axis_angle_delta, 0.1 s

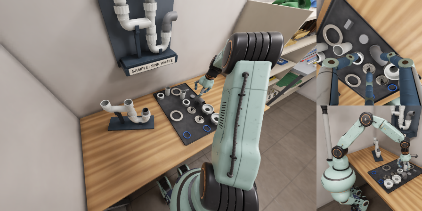R 427 -381 133, 17 1 -99, -97 -18 -16, 60, tips 0 -38 146, 33 20 147, -33 19 146. Base. Camera 42 174 708, 56 -30 -78, -47 -88 0

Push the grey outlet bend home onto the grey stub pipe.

position: -0.1 -1.2 -1.5; rotation: -0.37 -0.44 -0.82 0.8; gripper: 6.0; thumb: 0.0 0.0 0.0; index: 0.0 0.0 0.0; middle: 0.0 0.0 0.0
base: 0.0 0.0 0.0
